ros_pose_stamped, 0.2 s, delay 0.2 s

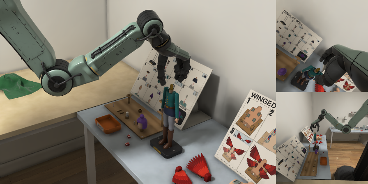R 661 -129 1057, 0 0 -100, 99 11 0, 54, tips 19 19 148, 31 93 150, 8 92 150, -13 48 80. Camera 33 -1038 1590, 42 77 -47, 89 -46 2
pose: {position: {x: 0.6609, y: -0.1293, z: 1.0569}, orientation: {x: -0.666, y: -0.746, z: 0.001, w: 0.001}}
gripper: {position: 0.0539}
thumb: {thumb_x: 0.0193, thumb_y: 0.0195, thumb_z: 0.1482}
index: {index_x: 0.0307, index_y: 0.0928, index_z: 0.1498}
middle: {middle_x: 0.0080, middle_y: 0.0923, middle_z: 0.1499}
ring: {ring_x: -0.0133, ring_y: 0.0483, ring_z: 0.0796}

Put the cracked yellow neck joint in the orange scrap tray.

pose: {position: {x: 0.6607, y: -0.1286, z: 1.0352}, orientation: {x: -0.667, y: -0.745, z: 0.001, w: 0.000}}
gripper: {position: 0.0273}
thumb: {thumb_x: 0.0193, thumb_y: 0.0344, thumb_z: 0.1482}
index: {index_x: 0.0307, index_y: 0.0803, index_z: 0.1498}
middle: {middle_x: 0.0080, middle_y: 0.0811, middle_z: 0.1500}
ring: {ring_x: -0.0138, ring_y: 0.0481, ring_z: 0.0798}
